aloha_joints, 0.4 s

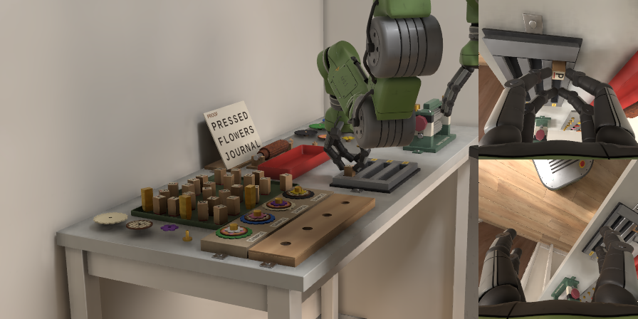R joints -10 -60 94 85 106 164 45, 341 -154 177, 0 0 -100, 34 94 0, 126, tips 18 -74 147, 18 74 147, -18 74 147, -18 -74 147. L joints -9 -17 39 88 49 -114 -84, 486 84 50, 25 -24 -94, 68 73 0, 18, tips 18 17 147, 18 -17 147, -18 -7 146, -18 7 146. Torso joints 734. Base. Camera -1139 847 497, 93 -28 -24, -30 -95 -3
[-0.155, -0.296, 0.681, 1.533, 0.852, -1.988, -1.472, 0.14, 0.018, 0.017, 0.147, 0.018, -0.017, 0.147, -0.018, -0.007, 0.146, -0.018, 0.007, 0.146, -0.169, -1.048, 1.633, 1.478, 1.841, 2.864, 0.792, 1.00, 0.018, -0.074, 0.147, 0.018, 0.074, 0.147, -0.018, 0.074, 0.147, -0.018, -0.074, 0.147, 0.734, 0.000, 0.000, 0.000]

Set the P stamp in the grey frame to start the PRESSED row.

[-0.155, -0.303, 0.706, 1.539, 0.871, -2.023, -1.448, 0.23, 0.018, 0.024, 0.147, 0.018, -0.023, 0.147, -0.018, -0.019, 0.146, -0.018, 0.019, 0.146, -0.168, -1.048, 1.633, 1.478, 1.842, 2.864, 0.792, 1.00, 0.018, -0.074, 0.147, 0.018, 0.074, 0.147, -0.018, 0.074, 0.147, -0.018, -0.074, 0.147, 0.734, 0.000, 0.000, 0.000]
